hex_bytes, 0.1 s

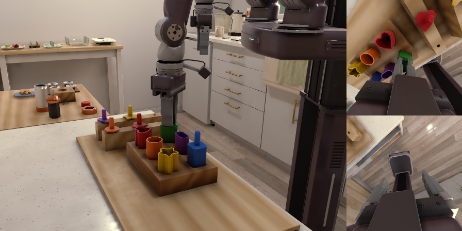R 106 156 1193, 0 100 0, -2 0 100, 94. L -9 287 804, -1 100 0, 41 1 91, 13. Base. Camera 397, 0 32 95, 100 -1 0

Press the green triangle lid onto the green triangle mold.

800800800800800800000800800800800800800FFF800800800
